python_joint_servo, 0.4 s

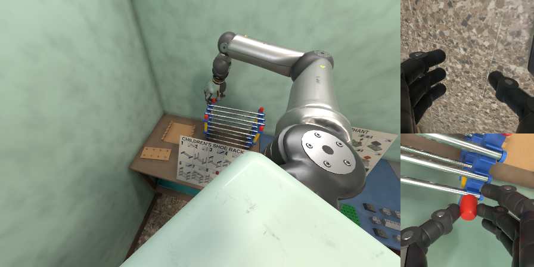R joints 95 75 -92 95 -83 -11 55, 530 -530 1133, 23 -15 -96, 58 82 1, 15, tips 0 -16 144, 23 24 147, 0 17 143, -23 25 147. L joints -7 12 -123 26 -12 -21 -107, -193 315 524, -32 25 -91, 50 -77 -39, 50, tips 0 34 145, 23 -33 147, 0 -33 147, -23 -33 147. Torso joints 895. Base. Head -41 52. Camera 108 -51 1615, 47 -41 -78, -66 -75 0
right.servo_j([1.656, 1.315, -1.600, 1.666, -1.448, -0.196, 0.953])
right.gripper.move(0.015)
right.move_thumb(0.000, -0.016, 0.144)
right.move_index(0.023, 0.024, 0.147)
right.move_middle(0.000, 0.017, 0.143)
right.move_ring(-0.023, 0.025, 0.147)
left.servo_j([-0.126, 0.211, -2.153, 0.454, -0.216, -0.373, -1.876])
left.gripper.move(0.050)
left.move_thumb(0.000, 0.034, 0.145)
left.move_index(0.023, -0.033, 0.147)
left.move_middle(0.000, -0.033, 0.147)
left.move_ring(-0.023, -0.033, 0.147)
torso.move(0.895)
base.move(0.000, 0.000, 0.000)
head.move(-0.722, 0.901)

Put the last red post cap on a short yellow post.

right.servo_j([1.816, 1.075, -1.921, 1.316, -1.395, -0.120, 1.320])
right.gripper.move(0.000)
right.move_thumb(0.000, 0.003, 0.136)
right.move_middle(0.000, -0.005, 0.133)
right.move_ring(-0.023, 0.024, 0.147)
left.servo_j([-0.124, 0.214, -2.154, 0.463, -0.216, -0.378, -1.875])
left.move_thumb(0.000, 0.035, 0.145)
head.move(-0.721, 0.900)
